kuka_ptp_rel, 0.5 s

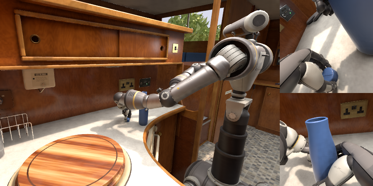R joints 76 -18 -117 73 -164 58 -17, 479 320 998, 20 72 -67, 97 -26 0, 69, tips 13 -2 104, 18 80 105, 3 81 105, -10 81 102, -24 82 89. L joints 39 31 -8 44 66 -79 -83, 579 370 896, 0 0 -100, -47 88 0, 29, tips 13 -17 105, 20 -58 106, 6 -59 106, -9 -34 55, -18 -33 50. Torso joints 350. Camera -211 991 1345, 71 -66 -25, -67 -74 4

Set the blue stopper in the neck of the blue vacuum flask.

R: GRIP(50.5)
R: SET_thumb({thumb_x 0.1, thumb_y 9.9, thumb_z 0.1})
R: SET_index({index_x -0.1, index_y -8.1, index_z -0.1})
R: SET_middle({middle_x 0.1, middle_y -7.8, middle_z 0.0})
R: SET_ring({ring_x 0.1, ring_y -8.0, ring_z 0.0})
R: SET_little({little_x 0.2, little_y -6.3, little_z 2.0})
L: GRIP(12.0)
L: SET_thumb({thumb_x 1.8, thumb_y -16.9, thumb_z -7.4})
L: SET_index({index_x -0.8, index_y 3.6, index_z -2.3})
L: SET_middle({middle_x -1.1, middle_y 4.4, middle_z -4.4})
L: SET_ring({ring_x 0.1, ring_y -0.7, ring_z -3.2})
L: SET_little({little_x 0.8, little_y 0.0, little_z -2.1})
